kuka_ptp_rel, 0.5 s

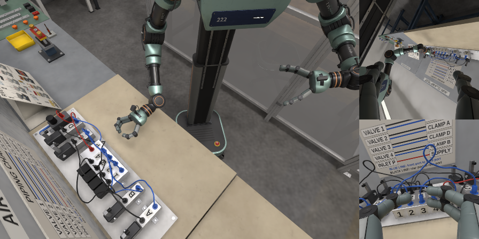R joints -30 16 86 85 53 47, 342 -518 977, 64 -76 -8, -76 -63 -15, 24, tips 0 -21 130, 12 20 130, -12 20 131. L joints -14 50 115 -63 87 27, 301 189 1180, -23 -91 -35, 93 -10 -36, 126, tips 0 75 145, 12 -74 147, -12 -74 147. Torso joints 927. Base. Camera 765 -314 1780, -50 8 -86, 12 99 2

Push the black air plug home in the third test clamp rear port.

R: PTP_REL {A1 12.68, A2 -10.08, A3 -19.45, A4 -18.73, A5 5.06, A6 1.05}
R: GRIP(24.2)
L: PTP_REL {A1 -0.17, A2 0.19, A3 0.12, A4 0.11, A5 -0.19, A6 -0.11}
